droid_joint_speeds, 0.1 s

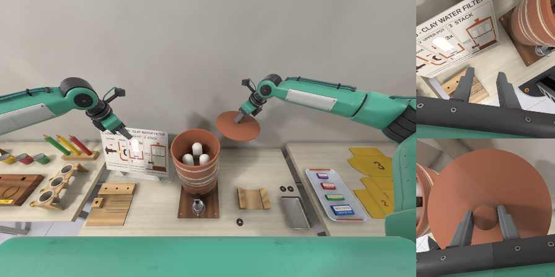R joints 92 43 -96 96 93 -61 6, 668 -155 464, 22 34 -91, 73 -68 -8, 37. L joints 104 70 -102 119 90 -76 4, 530 336 497, 20 -12 -97, -69 -72 -5, 36. Torso joints 839. Base. Head 0 48. Camera 137 1 908, 67 0 -75, 0 -100 0

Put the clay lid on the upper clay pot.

[0.27, -0.41, -0.01, 0.07, 0.09, -0.12, 0.34, 1.00, 0.07, 0.00, 0.04, -0.01, 0.08, -0.09, -0.02, 0.67, -0.046, 0.000, 0.000, 0.00, 0.00, 0.00]
